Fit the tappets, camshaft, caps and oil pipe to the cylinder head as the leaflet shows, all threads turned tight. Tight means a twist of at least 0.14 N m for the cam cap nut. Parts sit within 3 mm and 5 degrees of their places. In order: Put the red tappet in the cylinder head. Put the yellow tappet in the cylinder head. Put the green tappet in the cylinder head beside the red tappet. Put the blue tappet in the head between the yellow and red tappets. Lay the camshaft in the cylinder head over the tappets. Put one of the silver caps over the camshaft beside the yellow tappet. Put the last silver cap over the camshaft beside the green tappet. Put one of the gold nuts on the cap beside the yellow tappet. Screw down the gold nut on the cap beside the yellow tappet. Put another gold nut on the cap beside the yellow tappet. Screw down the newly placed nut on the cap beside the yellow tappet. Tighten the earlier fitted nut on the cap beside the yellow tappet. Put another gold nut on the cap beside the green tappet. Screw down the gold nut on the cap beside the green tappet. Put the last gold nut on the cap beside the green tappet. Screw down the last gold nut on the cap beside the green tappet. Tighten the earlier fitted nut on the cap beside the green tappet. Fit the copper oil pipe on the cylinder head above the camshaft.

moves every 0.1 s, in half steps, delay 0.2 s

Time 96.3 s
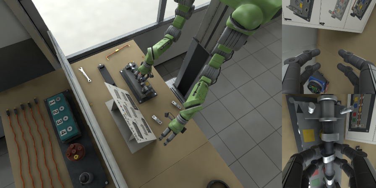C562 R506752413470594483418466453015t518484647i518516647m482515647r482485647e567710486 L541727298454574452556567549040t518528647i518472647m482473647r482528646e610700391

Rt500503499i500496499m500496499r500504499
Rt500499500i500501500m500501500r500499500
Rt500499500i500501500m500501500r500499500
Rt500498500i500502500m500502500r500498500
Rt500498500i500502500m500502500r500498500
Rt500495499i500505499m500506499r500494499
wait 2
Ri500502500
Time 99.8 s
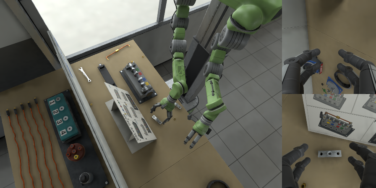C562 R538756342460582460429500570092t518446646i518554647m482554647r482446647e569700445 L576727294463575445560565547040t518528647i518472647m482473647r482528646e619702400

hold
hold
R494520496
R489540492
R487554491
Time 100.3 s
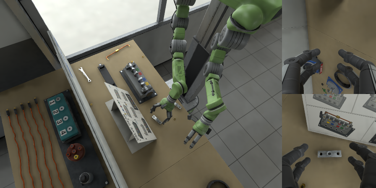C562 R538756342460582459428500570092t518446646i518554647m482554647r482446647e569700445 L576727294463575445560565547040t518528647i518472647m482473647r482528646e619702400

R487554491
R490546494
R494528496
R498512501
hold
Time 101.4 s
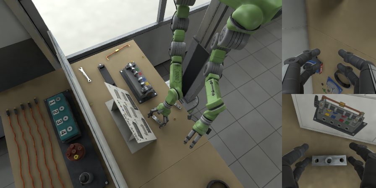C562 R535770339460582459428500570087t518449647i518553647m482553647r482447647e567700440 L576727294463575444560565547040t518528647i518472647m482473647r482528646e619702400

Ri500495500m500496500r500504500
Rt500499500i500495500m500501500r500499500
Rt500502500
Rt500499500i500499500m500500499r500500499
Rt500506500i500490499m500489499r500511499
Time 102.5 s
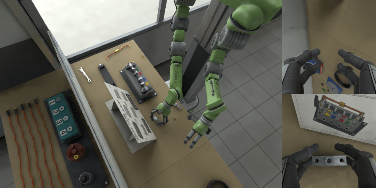C562 R535770339460582459428500570046t518465646i518527645m482546646r482454646e567700440 L576727294463575445560565547040t518528647i518472647m482473647r482528646e619702400

Rm500496500r500504500
Rm500495501
Rr500505501
Rm500494501
Rm500494500r500506500
Rr500507500
R499496503m500493500
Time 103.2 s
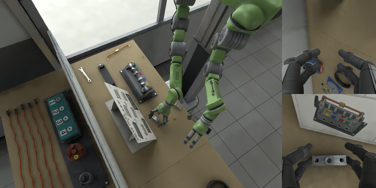C562 R535770339460582459428500570071t518456646i518543647m482546647r482454647e567700440 L576727294463575444560565547040t518528647i518472647m482473647r482528646e619702400

R499484503m500493499r500507500
R500466504r500508500
R497440513502492499500m500492499
R494424528505484497500r500509499
R487410542509472496500
R483404555511462495500m500491500e483506551
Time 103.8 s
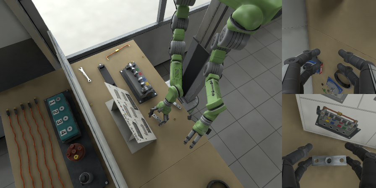C562 R534762341462582458426500567071t518456646i518544647m482546646r482454647e567700442 L576727294463575445560565547040t518528647i518472647m482473647r482528646e619702400

R477404567511454495500r500510500
R475410575511448495500
R473420580509444496500m500490500
R473434585504440496500r500510499 L501498502
R472454588502438495500m500489499r500511499
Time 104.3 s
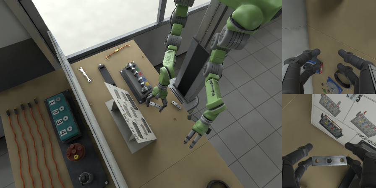C562 R529739356482587455406499535071t518456646i518544647m482546647r482454647e562701456 L576727294463575445560565547040t518528647i518472647m482473647r482528646e619702400

R470470588498436496500
R470486588494436496500m500488499
R472498588492438497500r500511499
R475510584489442496500m500488499r500512499
R477518574487448497500m500487499
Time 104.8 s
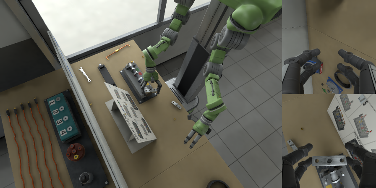C562 R523730378511586450402501481071t518456646i518544647m482546646r482454647e557701469 L576727294463575445560565547040t518528647i518472647m482473647r482528646e619702400

R484530553490464498500
R492534529495480498500r500513499
R497524513m500486499
hold
hold
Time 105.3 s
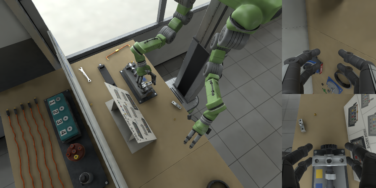C562 R519736391529582450413500450071t518456646i518544647m482546646r482454646e554703475 L575727294463575444560565547040t518528647i518472647m482473647r482528646e619702400

Rr500514499
R501498502501500502500m500485499
R501504502
R503508501502498504500r500515499
R504514503m500484499
R501518502501500502500
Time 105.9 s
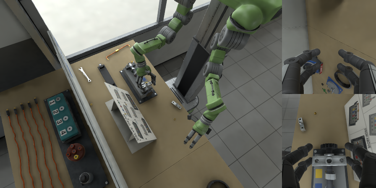C562 R519737391528582451413500450071t518456646i518544647m482546646r482455646e554703475 L576727294463575444560565547040t518528647i518472647m482473647r482528646e619702400

R501520502
R501518502m500483499r500516499
R502518504
R502518504
R501518502m500483499r500517499
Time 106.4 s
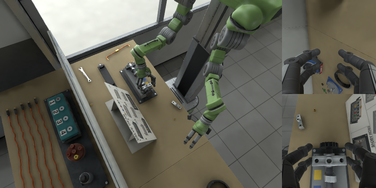C562 R519742391528583451414499450071t518456646i518544647m482545646r482454646e554705476 L575727294463575444560565547040t518528647i518472647m482473647r482528646e619702400

R501516502
R501512502m500482499
Rr500518499
hold
hold
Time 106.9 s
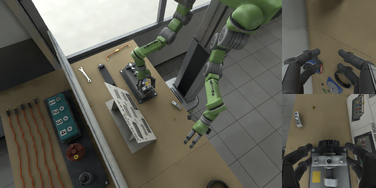C562 R519746391528583451414499450071t518456646i518544647m482545647r482454646e555706476 L575727294463575444560565547040t518528647i518472647m482473647r482528646e619702400

Rt500494500i500506500m500487500r500512500
Rt500491500i500509500m500492501r500508501
Rm500493501r500506501
Ri500505500m500495501r500505501
Rm500496500r500504500
Rm500497500r500503500
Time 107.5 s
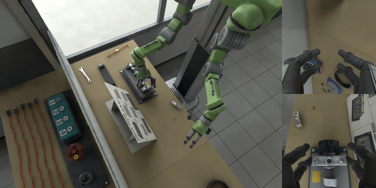C562 R519746391527583451414499450086t518449647i518551647m482546647r482454647e554706476 L576727294463575444560565547040t518528647i518472647m482473647r482528646e619702400

Rm500498500r500502500
Rm500499500r500501500
Rm500501500r500499500
Rm500502500r500498500
Rm500503499r500497500
Rm500504499r500496500
Rm500504499r500496499
Rm500504500
hold
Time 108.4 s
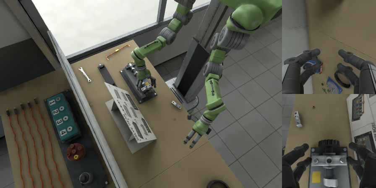C562 R519746391527583451414499450089t518447647i518553647m482550647r482450647e555706476 L575727294463575444560565547040t518528647i518472647m482473647r482528646e619702400

Rr500499500
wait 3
R502476504
R502452504500502500500e496490497
R506432499503510501500e499486494
R514426488507522501500
R530442467510540502500
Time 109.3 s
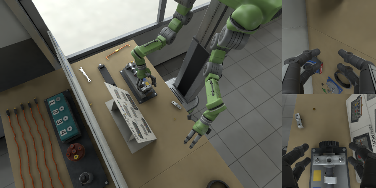C562 R519742391527583451413499450089t518447647i518553647m482553647r482447647e554705476 L575727294463575444560565547040t518528647i518472647m482473647r482528646e619702400

R544468449513554503500
R552488438510560502500
R553498436506562504500
R553510436502562504500
R553524436497564504500
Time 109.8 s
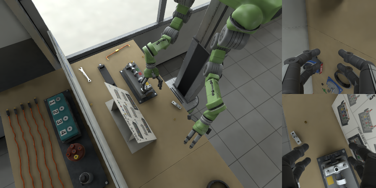C562 R526731381508588452401500485089t518447647i518553647m482553647r482447647e559702473 L576727294463575444560565547040t518528647i518472647m482473647r482528646e619702400

R554542438493564504500
R554556438491562504500
R549568442489556505500
R544572449487550504500
R533564463487538504500
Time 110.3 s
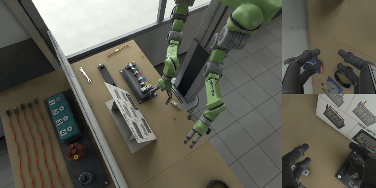C562 R539738364478587455408498540089t518447647i518553647m482553647r482447647e567703466 L576727294463575444560565547040t518528647i518472647m482473647r482528646e619702400

R522548476490526503500
R511524490494512501500
R504508498
hold
hold
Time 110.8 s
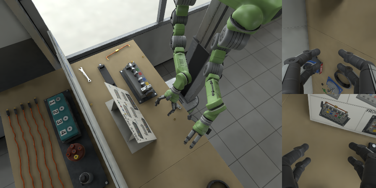C562 R546752355462582457425500566089t518447646i518553647m482553647r482447647e571705459 L576727294463575445560565548040t518528647i518472647m482473647r482528646e619702400

hold
hold
R499500503
hold
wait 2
B496500500
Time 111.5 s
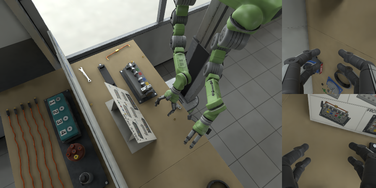C562 R546752355462582457424500565089t518447646i518553647m482553647r482447647e571705459 L576727294463575445560565547040t518528647i518472647m482473647r482528646e619702400

B485500500
B469500500
R508494507 B455499500
B445499500
B443499500
B447500500
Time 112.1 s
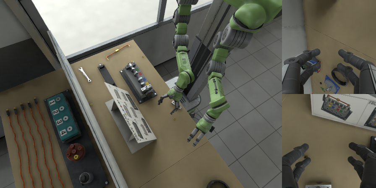C562 R554753360463582457424500565089t518447647i518553647m482553647r482447647e581705465 L584728299464575445560564548040t518528647i518472647m482473647r482528646e629702406

B458499500
B472500500
hold
hold
hold
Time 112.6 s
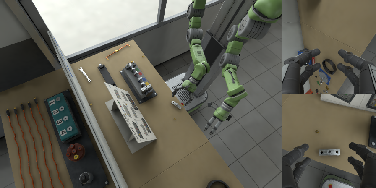C562 R578751374462581456424500565089t518447646i518553647m482553647r482447647e602705477 L607726313463574444559565547040t518528647i518472647m482473647r482528646e649702418

hold
hold
hold
hold
hold
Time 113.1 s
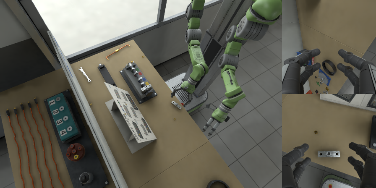C562 R576752372463582457424500565089t518447646i518553647m482553647r482447647e602705477 L605727311463575445560564548040t518528647i518472647m482473647r482528646e649702418

hold
hold
hold
R504504503t500499500i500501500m500501500r500499500
R504510503
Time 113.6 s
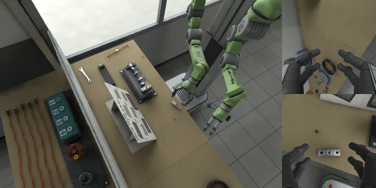C562 R576752373463582457424500565089t518447646i518553647m482553647r482447647e602705477 L606727312463575445560565547040t518528647i518472647m482473647r482528646e649702418

R502516499500498500500
R496516497
hold
hold
R502498504
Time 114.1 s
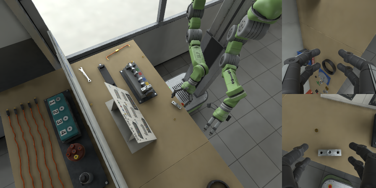C562 R576756372463582457424500565091t518447647i518553647m482554647r482447647e602706477 L606727312463575444560565547040t518528647i518472647m482473647r482528646e649702418

hold
hold
hold
hold
R501498502
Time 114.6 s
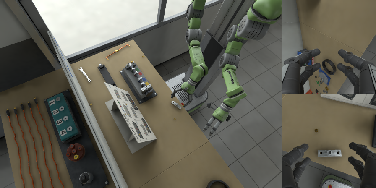C562 R576756372463582456424500565091t518447647i518553647m482554647r482447647e602706477 L606727312463575444560565547040t518528647i518472647m482473647r482528646e649702418

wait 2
R496518497
R489540492500502500500
R486554489
R485554487498502501500
R488544490
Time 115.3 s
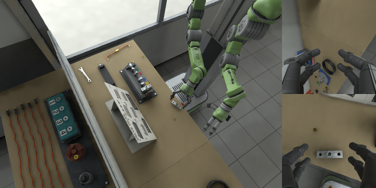C562 R575761371463582457424500565091t518446647i518553647m482554647r482447647e601706475 L606727312463575444560565547040t518528647i518472647m482473647r482528646e649702418

R493530495
R498514501
hold
hold
hold
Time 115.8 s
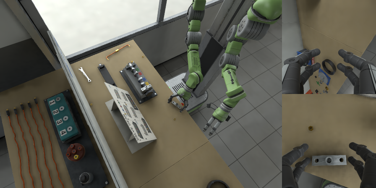C562 R573770369462582457425500566091t518446647i518553647m482554647r482447647e600707472 L606727312463575445560565547040t518528647i518472647m482473647r482528646e649702418

Rt500503500i500498500m500498500r500503500
Rt500506500i500492500m500492500r500505500
Rt500505500i500496500m500490500r500505500
R501498502i500496500m500496500r500505500
Rt500501500i500496500m500496500r500505500
Rt500501500r500505500
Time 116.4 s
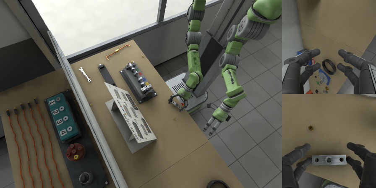C562 R573770369462582457425500566081t518451647i518548647m482547647r482451647e600707472 L606727312463575445560565547040t518528647i518472647m482473647r482528646e649702418

Rt500502500m500500499r500500501
Rt500504500i500498500r500499500
Rt500502500i500495500m500495500r500506500
Rt500510499i500483498m500482499r500519498
Rt500517498i500472495m500470496r500531495
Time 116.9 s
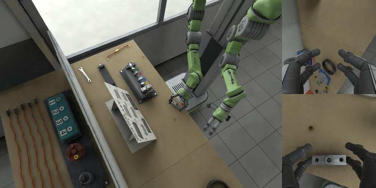C562 R573770369462582457425500566074t518454646i518544647m482547646r482452647e600707472 L606727312463575445560565547040t518528647i518472647m482473647r482528646e649702418

Rt500499500i500504500m500498500r500503500
Rt500493501
hold
Rr500504500
Ri500503500m500496500
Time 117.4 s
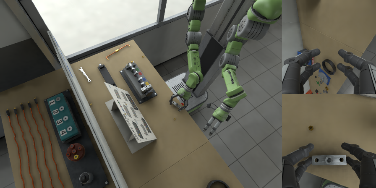C562 R573770369462582457425500566065t518458647i518539647m482546646r482453647e601707472 L606727312463575445560565547040t518528647i518472647m482473647r482528646e649702418

Rr500505500
Rm500495501
Rr500506500
Rm500494501
Rm500494500r500507500
R501496502m500493500
R501484502r500508500
R497466504m500493499
R488446512502496499500m500492499r500508500
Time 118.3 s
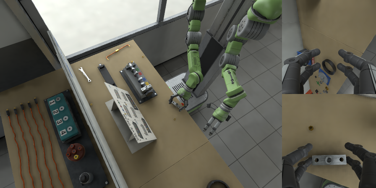C562 R573770369462582457425500566071t518456647i518543647m482546647r482454647e601707472 L606727312463575445560565547040t518528647i518472647m482473647r482528646e649702418

R475434526504490498500r500509500
R456428542505482497500
R442428554507476496500m500491500
R432430561508472498500r500510500
R427434565508470498500r500510499
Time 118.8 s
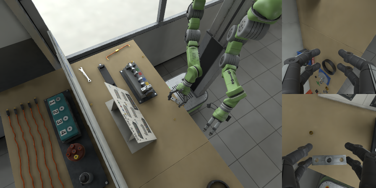C562 R568757373466583456420499560071t518456647i518543647m482546647r482454647e598706477 L606727312463575445560565547040t518528647i518472647m482473647r482528646e649702418

R426438566508470498500m500490499r500511499
R424442567505470497500
R423450570505468497500m500489499
R420456573505466497500r500511499
R417460575504466498500m500488499
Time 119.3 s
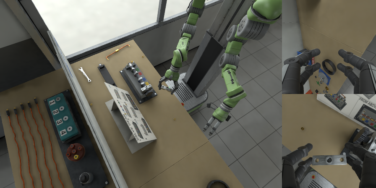C562 R550740389480586454407498538072t518456647i518543647m482546646r482455647e592703487 L606727312463575445560565547040t518528647i518472647m482473647r482528646e649702418

R415466576503466496500
R415474576501466497500r500512499
R415480576499464498500m500487499
R416488578499464498500e440484505
R414490578497464499500m500487500r500513499e433482504
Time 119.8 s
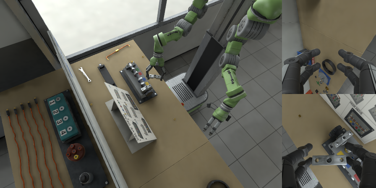C562 R529731407497588452400500507072t518456647i518544647m482546646r482454646e582699490 L606727312463575445560565547040t518528647i518472647m482473647r482528646e649702418

R414496578496464497500m500486500e428478507
R415500576495464498500e422470510
R415506576493466499500r500514499e419470511
R418508577493466499500m500485499e415470513 Le499500498
R422510572493468499500
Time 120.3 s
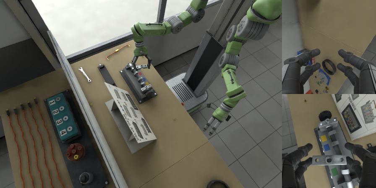C562 R507730426515586451403502475072t518456647i518544647m482546647r482454646e564693492 L606727312463575445560565547040t518528647i518472647m482473647r482528646e649703418

R433512562491472500500
R456522542494482501500r500515499
R479528521m500484499
R495520507501498502500
R501506502r500516499
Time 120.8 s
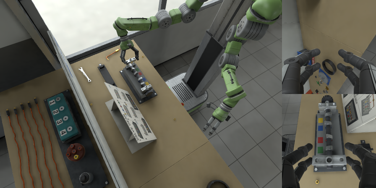C562 R488734442529581450414500450072t518456647i518544647m482546647r482455646e544686495 L606727312463575444560565547040t518528647i518472647m482473647r482528646e649703418

Rm500483498
hold
hold
Rm500483498r500517499
R505502502501500502500
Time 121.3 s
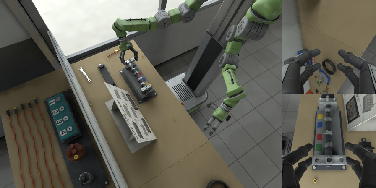C562 R488736443529582450414500449072t518456647i518544647m482545647r482454646e544686495 L606727312463575444560565547040t518528647i518472647m482473647r482528646e649703418

R507506501504502503500m500483498r500518499
R507512501504502503500
R505516502m500482498
R504520503r500519499
R503520501
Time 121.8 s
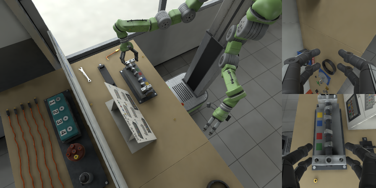C562 R488738443527583452413500450072t518456647i518544647m482545647r482454647e545688495 L606727312463575444560565547040t518528647i518472647m482473647r482528646e649703418

R501518502r500520498
R503518501
R501516502
R503518501m500481498r500520498
R503514501r500521498
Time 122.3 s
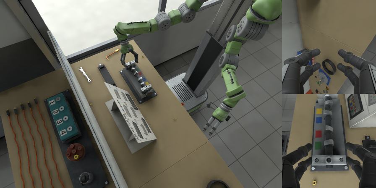C562 R489744443528583452413500450072t518456647i518544647m482545647r482454647e545690495 L606727312463575444560565547040t518528647i518472647m482473647r482528646e649703418

hold
hold
Rt500497500i500504500m500484499r500518498
Rt500491500i500509500m500490500r500512500
Ri500509500m500492500r500510500
Rm500493500r500509500
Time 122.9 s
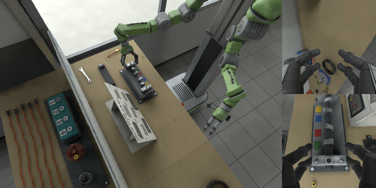C562 R489746443527583452413500450073t518455647i518544647m482545646r482454647e545691495 L606727312463575444560565547040t518528647i518472647m482473647r482528646e649703418

Rm500494500r500507500
Rm500495501r500506501
Rm500497501r500505501
Rm500498501r500503501
Rm500499500r500502500
Rm500499500r500501500
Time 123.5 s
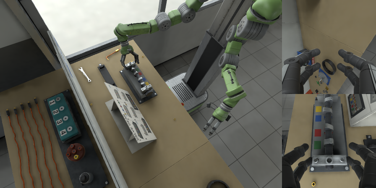C562 R489746443527583452413500450090t518447647i518553647m482547647r482454647e545691495 L606727312463575444560565547040t518528647i518472647m482473647r482528646e649703418

Rm500501500r500499500
Rr500498500
Rm500502500r500497500
Rm500503499r500495499
Rm500504499r500495499
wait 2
Rr500499500
